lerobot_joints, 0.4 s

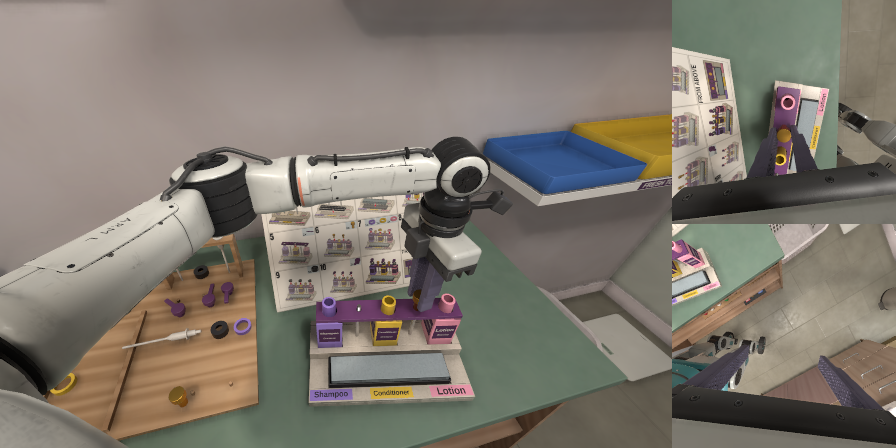R joints 17 115 9 113 -56 104 -155, 297 -412 387, 0 0 -100, 0 -100 0, 128. L joints 83 15 -82 77 82 -95 16, 512 46 159, 0 0 -100, -71 -70 0, 24. Torso joints 404. Base. Head 26 38. Camera 147 38 586, 71 34 -62, 44 -90 0
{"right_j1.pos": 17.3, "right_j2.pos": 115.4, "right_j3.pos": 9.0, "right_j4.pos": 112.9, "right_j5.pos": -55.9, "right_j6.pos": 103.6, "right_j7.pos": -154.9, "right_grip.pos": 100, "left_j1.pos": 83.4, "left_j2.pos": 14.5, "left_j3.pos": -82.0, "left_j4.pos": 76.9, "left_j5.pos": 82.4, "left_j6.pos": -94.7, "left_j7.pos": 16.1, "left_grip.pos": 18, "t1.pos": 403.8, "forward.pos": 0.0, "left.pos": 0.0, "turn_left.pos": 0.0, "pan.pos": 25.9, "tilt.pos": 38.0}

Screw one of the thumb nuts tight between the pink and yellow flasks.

{"right_j1.pos": 16.8, "right_j2.pos": 116.2, "right_j3.pos": 9.9, "right_j4.pos": 111.9, "right_j5.pos": -55.1, "right_j6.pos": 104.0, "right_j7.pos": -155.3, "right_grip.pos": 100, "left_j1.pos": 86.0, "left_j2.pos": 14.5, "left_j3.pos": -84.6, "left_j4.pos": 76.7, "left_j5.pos": 85.2, "left_j6.pos": -93.5, "left_j7.pos": -33.3, "left_grip.pos": 7, "t1.pos": 397.1, "forward.pos": 0.0, "left.pos": -0.1, "turn_left.pos": 0.0, "pan.pos": 25.9, "tilt.pos": 38.0}
